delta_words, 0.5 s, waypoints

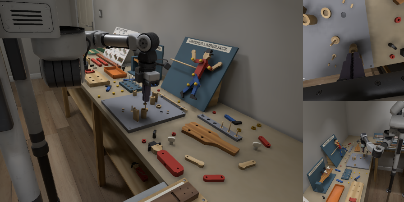R -5 335 735, 1 100 0, 54 0 -84, 3. Base. Camera 440, 2 43 90, 100 -5 0

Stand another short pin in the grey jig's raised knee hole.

R left 3 down 15 tipaway 0 close 3 B500500500
